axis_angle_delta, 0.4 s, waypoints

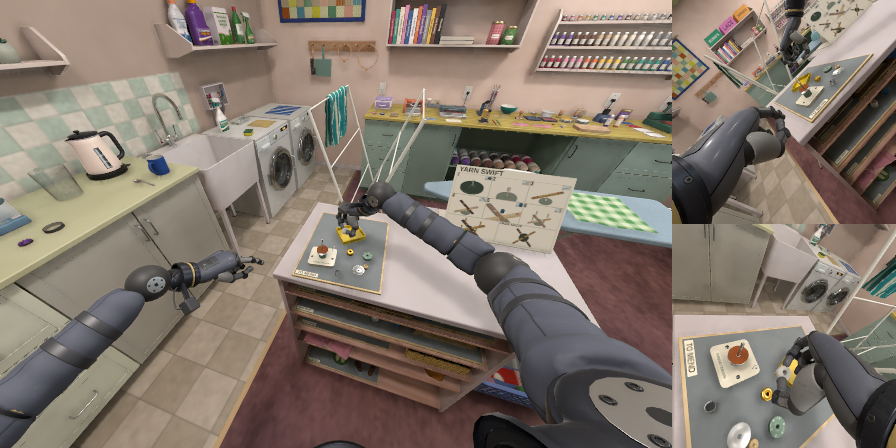R 666 -222 118, -3 12 -99, 97 23 0, 9, tips 17 28 106, 18 61 108, 6 45 65, -10 41 59, -22 41 53. L 585 113 99, 20 -29 -94, -54 77 -35, 0, tips 33 -78 95, 29 -109 121, 6 -40 64, -9 -37 59, -22 -37 54. Base. Head -17 40. Camera 131 -26 629, 73 -22 -64, -29 -96 0

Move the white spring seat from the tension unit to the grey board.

right position: -0.3 -10.3 -6.0; rotation: 0.01 0.04 -1.00 8.4; gripper: 0.6; thumb: 0.0 0.1 -0.1; index: 0.0 -0.3 -0.2; middle: 0.0 0.0 0.0; ring: 0.0 0.0 0.0; little: 0.0 0.0 0.0
left position: 0.0 0.0 0.0; thumb: 0.0 -0.1 0.0; index: 0.0 0.0 0.1; middle: 0.0 0.0 0.0; ring: 0.0 0.0 0.0; little: 0.0 -0.1 0.0
base: 0.0 0.0 0.0
head: 0.1 0.0
